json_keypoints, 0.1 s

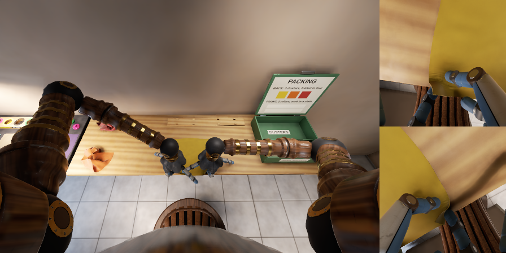R 384 -107 21, 1 0 -100, -99 -17 -1, 18, tips 0 -20 179, 146 0 158, 0 18 179, -142 0 161. L 380 83 21, 1 -1 -100, 83 -56 1, 19, tips 0 20 179, 146 0 157, 0 -19 179, -143 0 161. Base. Head 0 56. Camera 107 0 872, 56 0 -83, 0 -100 0
{"right": {"points": [383.4, -107.7, 141.0, 402.8, -103.9, 21.1, 365.5, -110.4, 20.8], "thumb": [0.0, -19.7, 178.6], "index": [145.5, 0.0, 158.0], "middle": [-0.3, 17.7, 178.6], "ring": [-142.5, 0.1, 160.8]}, "left": {"points": [379.6, 84.4, 140.7, 396.4, 72.5, 20.9, 364.4, 94.1, 20.5], "thumb": [0.0, 19.5, 178.8], "index": [146.0, 0.0, 157.3], "middle": [-0.2, -18.7, 178.8], "ring": [-142.7, 0.0, 160.5]}, "base": [0.0, 0.0, 0.000], "head": [-0.001, 0.978]}

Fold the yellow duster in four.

{"right": {"points": [381.4, -108.0, 140.4, 397.1, -104.8, 20.5, 367.1, -110.0, 20.3], "thumb": [0.0, -16.1, 178.7], "index": [146.5, 0.0, 157.6], "middle": [-0.3, 13.7, 178.6], "ring": [-146.2, 0.1, 157.3]}, "left": {"points": [377.6, 85.1, 140.2, 390.8, 75.7, 20.3, 365.9, 92.4, 20.0], "thumb": [0.0, 14.5, 178.8], "index": [146.8, 0.0, 157.5], "middle": [-0.2, -13.7, 178.8], "ring": [-145.7, 0.0, 157.7]}, "base": [0.1, 0.0, 0.000]}
